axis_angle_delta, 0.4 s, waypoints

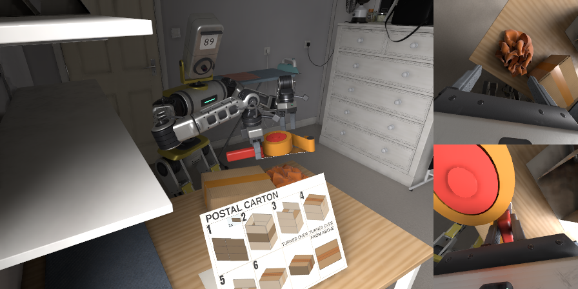R 474 -175 1017, 14 12 -98, 65 -76 0, 22. L 436 175 987, 24 -17 -95, 0 -98 18, 100. Base. Camera 910 -964 1495, -56 70 -44, 79 61 -2

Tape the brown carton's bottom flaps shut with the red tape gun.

right position: 0.0 0.0 -1.0; rotation: 0.82 -0.57 -0.07 0.5; gripper: 0.0
left position: 0.0 0.0 -1.1
